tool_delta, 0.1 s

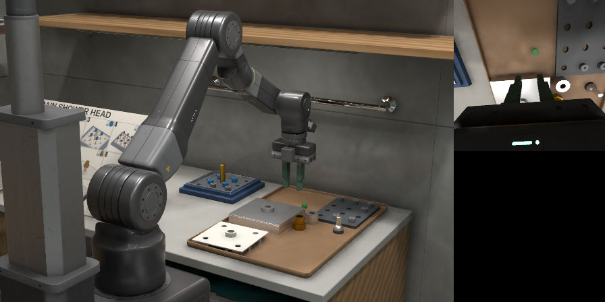R 185 593 1769, 1 100 3, 85 0 -53, 28. Base. Camera 677, 0 27 96, 100 -1 0

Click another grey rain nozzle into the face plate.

R498554504499499500500 B500500500
